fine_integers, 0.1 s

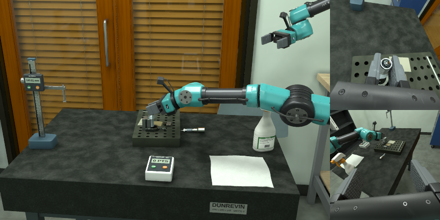R 549 -334 1194, 76 62 -20, 63 -78 -2, 94. L 1012 91 991, 90 -5 -43, -5 -100 0, 19. Camera 671 1413 1538, 20 -91 -38, -98 -21 0
54911,-33439,119412,-20332,-7014,-16442,9400,101229,9147,99066,26294,-626,16637,1946

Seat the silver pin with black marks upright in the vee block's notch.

54929,-33439,119405,-20334,-7013,-16440,9400,101244,9151,98672,26322,-622,16591,2
